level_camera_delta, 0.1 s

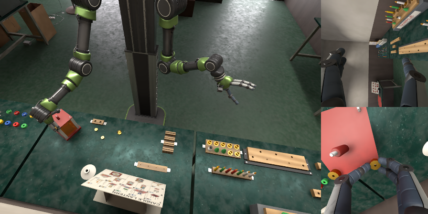R -674 992 532, 3 100 -4, 73 -5 -68, 15, tips 0 -17 145, 12 16 147, -12 15 146. L 461 665 562, 77 14 -62, -11 99 9, 126, tips 0 75 145, 12 -74 147, -12 -74 147. Base. Camera 1176, 2 81 58, 100 -3 0

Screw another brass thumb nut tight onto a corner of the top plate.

R500500500500501500505t500497500i500504500m500504500 L500500500500500500500 B500500500
